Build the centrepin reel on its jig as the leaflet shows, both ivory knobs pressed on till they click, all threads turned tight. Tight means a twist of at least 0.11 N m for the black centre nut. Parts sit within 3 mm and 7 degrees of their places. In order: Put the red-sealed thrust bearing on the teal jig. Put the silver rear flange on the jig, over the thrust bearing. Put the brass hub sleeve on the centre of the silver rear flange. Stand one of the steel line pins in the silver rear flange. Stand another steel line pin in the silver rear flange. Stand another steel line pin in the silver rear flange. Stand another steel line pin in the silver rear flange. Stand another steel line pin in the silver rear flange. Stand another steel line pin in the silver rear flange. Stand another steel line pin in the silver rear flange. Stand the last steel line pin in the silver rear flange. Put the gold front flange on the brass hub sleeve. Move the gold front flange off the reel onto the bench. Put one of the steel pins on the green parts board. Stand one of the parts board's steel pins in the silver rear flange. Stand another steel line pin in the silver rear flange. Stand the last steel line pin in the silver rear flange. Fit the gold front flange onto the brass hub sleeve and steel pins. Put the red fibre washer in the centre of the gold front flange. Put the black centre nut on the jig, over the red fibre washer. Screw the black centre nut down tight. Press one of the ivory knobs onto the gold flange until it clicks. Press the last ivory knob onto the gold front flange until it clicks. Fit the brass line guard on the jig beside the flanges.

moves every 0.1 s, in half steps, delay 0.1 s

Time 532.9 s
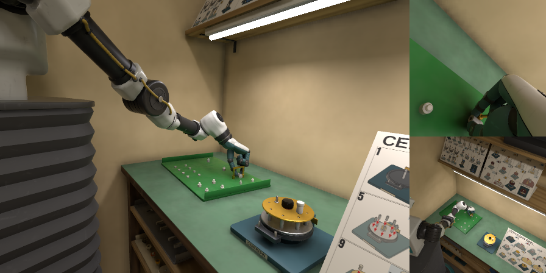C510 R535573464508596474595501533001t515534624i516556626m507544566r490540559l478541554e458502410

R487494523501500498500t502509498m500500497l500501498
R485494523502502497500
R477494516501506498500t502508498i501492497m500501499r500502499
R470494502501512498500
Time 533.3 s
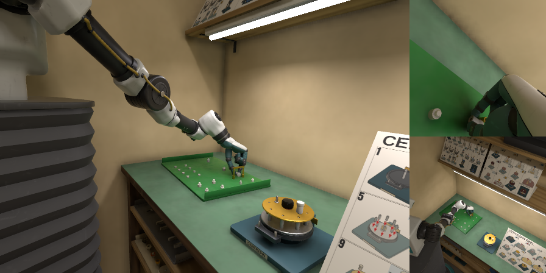C510 R532573468509596475595499532001t515534624i516556626m507544563r490541557l478542551e458498413

R463496488500516500500
R459496475500520500500
R460496474500520500500
R460496474500520500500t501510497i501491497
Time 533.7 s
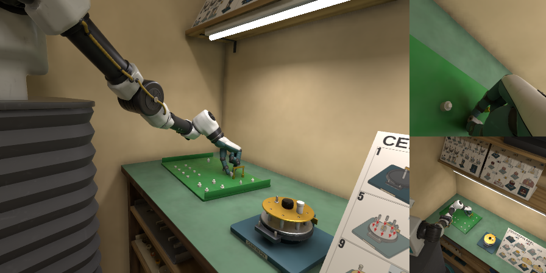C510 R526573466506597475598499521002t515534624i516556626m507545564r490542556l478542551e451505410

R459496475499520502500
R464496479497518501500m500500499
R472496481497514501500
R481498490498510499500
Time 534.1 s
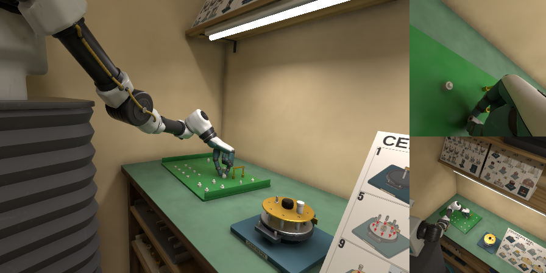C510 R519573461502596474600500509001t515534624i516556626m507545563r490542556l478542551e446509408

R489500495500504500500
hold
R498498499
hold
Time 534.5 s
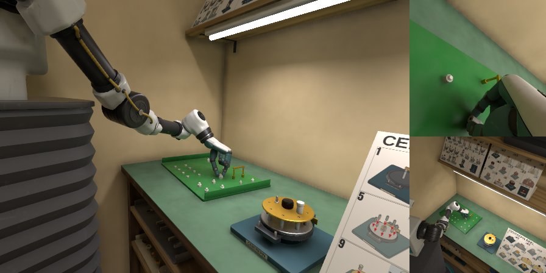C510 R517573460502596473600500506001t515534624i516556626m507545563r490542556l478542551e445510408

hold
hold
Rt501507498i501493498
Rt500502499i500498499
Rt500499500i500501500
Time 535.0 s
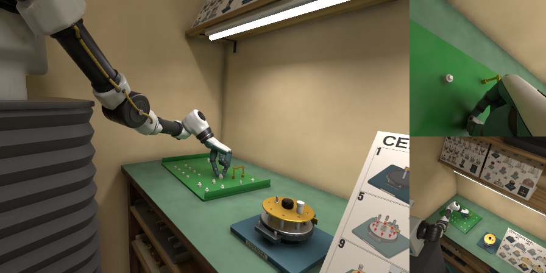C510 R517573460502596473600500506002t515533624i516556626m507545563r490542556l478542551e445510408

Rt500497500i500503500
Rt500495500i499505500
Rt500490500i499512499m500499505r500499502l500499501
Rt500494500i499509500m500499504r500498506l501498505
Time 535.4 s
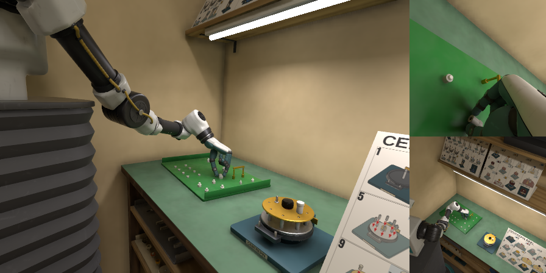C510 R517573460502596473600500506011t515527624i515563626m507544564r490542557l478541551e445510408

Rt501498500m500499507r500500505l500499504
Rt500501500i500501500m500500504r500499503l500499502
Rt500501500m499501504r500500502l500500502
Rm499500502
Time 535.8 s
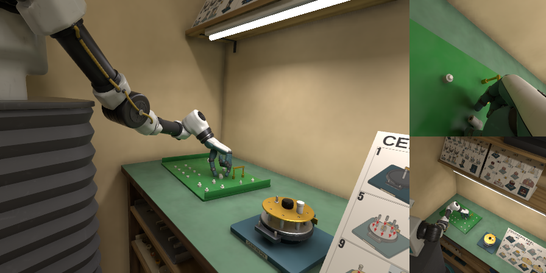C510 R517573460502596473600500506016t515525624i515568625m507544571r490541562l478540556e445510408

Rm500500502r500500502
Rm500500502r500500502l500500502
Rm500500502
Rm500500502r500500502
Rl501500501
R498492499l501499501
R497484498503500499500
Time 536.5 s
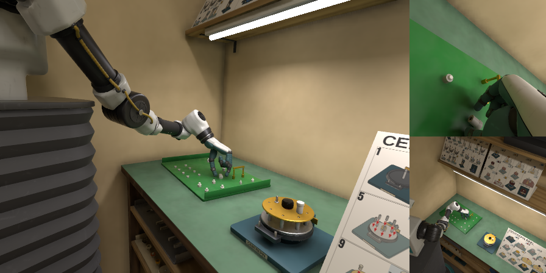C510 R517573460502596473600500506016t515525624i515568625m506543574r490541566l479540559e445510408

R496482495512500500500
R494484494521500502500
R495488489528500501500
R496488488535500501500
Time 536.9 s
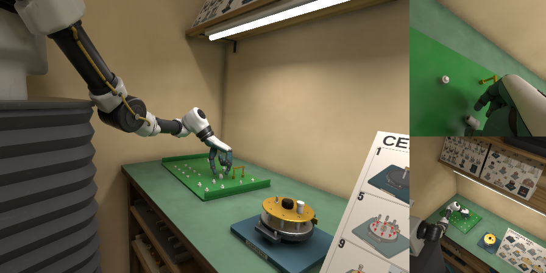C510 R517571460501598482600500506016t515525624i515568625m506543574r490541566l479539560e442515402

R495490485538500501500
R496490488539500502500
R496492488539500502500
R496494488539500502500
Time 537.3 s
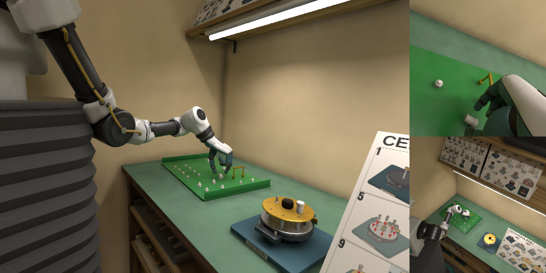C510 R516569459500600508600500506016t515525624i515568625m506543574r490541566l479539560e437522392

R496494488539502502500
R496494488539500502500
R499494487539500502500
R499496487539500502500
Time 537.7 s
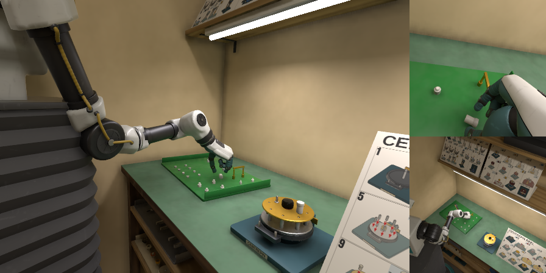C510 R516569457498594533600500506016t515525624i515568625m506543574r490541566l479539560e434527381

R500498488539500502500
R502498489539500502500
R502498489537500502500
R501498491534500503500
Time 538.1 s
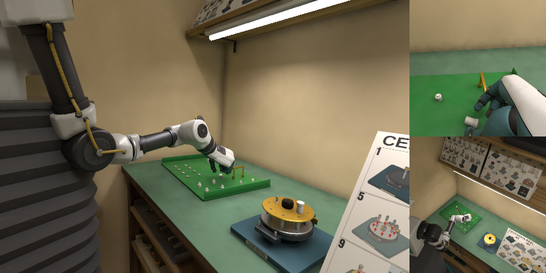C510 R516568456497582557600500506016t515525624i515568625m506543574r490541566l479539560e434530371

R501498491528500501500
R501498496519500500500
R499498497512500500500
hold
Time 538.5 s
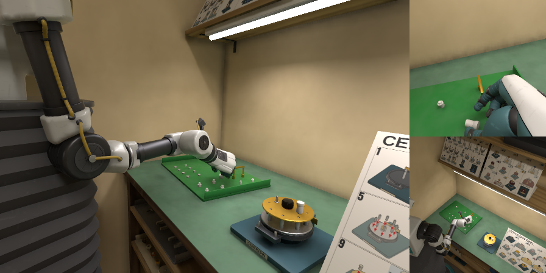C510 R517568455496572570600500506016t515525624i515568625m506543574r490541566l479539560e434531366

hold
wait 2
R499502502
R501506503498498499500
R501510503
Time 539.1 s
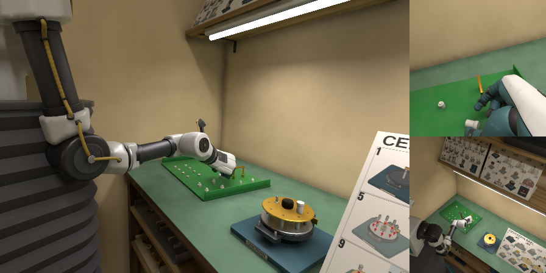C510 R517569455496571571600500506016t515525624i515568625m506543574r490541566l479539560e434531366

R499508502
R497510501
R497510501
R497510501
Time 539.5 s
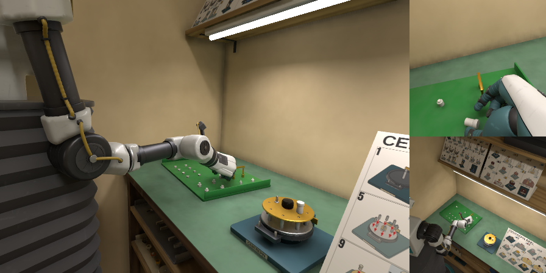C510 R517571455495571570600500506016t515525624i515568625m506543574r490541566l479539560e435531366

R497508501
R498506499
R498504499
R500504500
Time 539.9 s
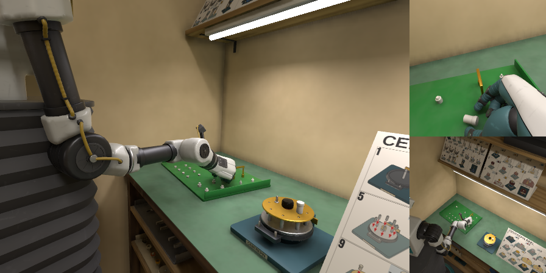C510 R517573455496571570600500506016t515525624i515568625m506543574r490541566l479539560e435531366

R499504502
hold
R497500501
R497498501
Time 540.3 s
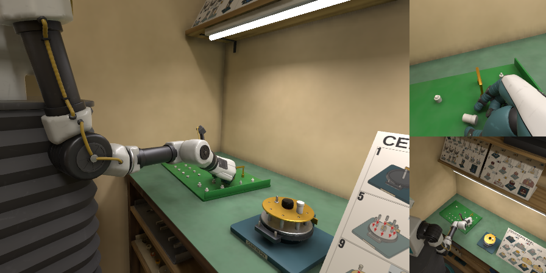C510 R517574455495571570600500506015t515526624i515568625m506543574r490541566l479539560e435531366

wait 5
Rt500505500i500495500
hold
Rt499505500i500495500
Rt499505500i500495500
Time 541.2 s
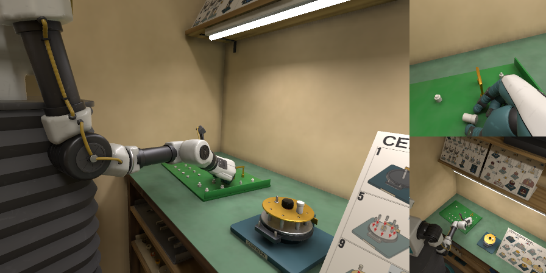C510 R517574455495571570600500506009t516530625i515564626m506544574r491541566l479539560e435531366

Rt499505500i500495500
Rt500505500i501494500
Rt500506500i501494500
Rt499504499i500497499
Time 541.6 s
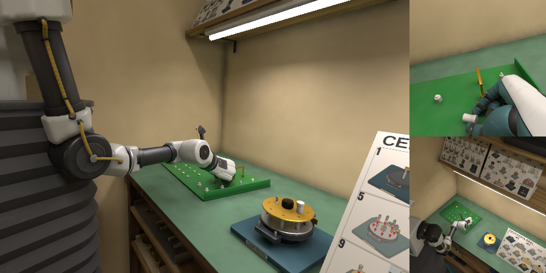C510 R517574455495571570600500506004t516533625i516559626m506544574r490541566l479539560e435531366

Rt500508497i501493497m500500498r500500499l500500499
Rt500511496i502490496m500500497r500500497l500500497
Rt500507498i501494498m500500497l501500497
Rt499505498i500496498m500500497r499500497
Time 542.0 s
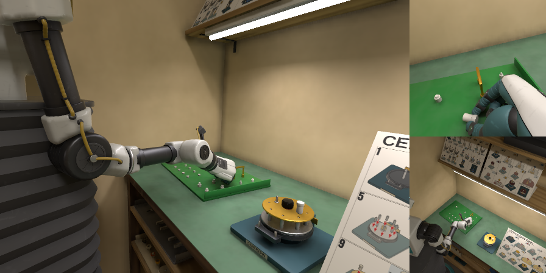C510 R517574455495571570600500506002t516534625i516558625m506544572r491541563l479539557e435531366

Rm500500497r499500497l500501498
Rm500500497
Rt500505499i501495499m500500497r500501498l500501498
Rt500504499i501496499m500500499
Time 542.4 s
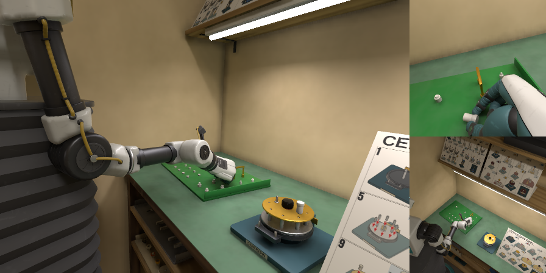C510 R517574455496571570600500506003t516534624i516559625m507544568r490541561l479540555e435531366

Rt500501500i500499500m500500501r500500501l500500501
Rt500499500i500501500
Rt500497500i499502500
Rt500498500
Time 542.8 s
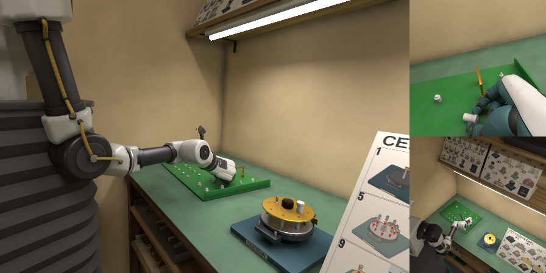C510 R517574455496571570600500506005t516532624i516560625m507544569r490541562l478540556e435531366

hold
hold
hold
R500498500499500509500
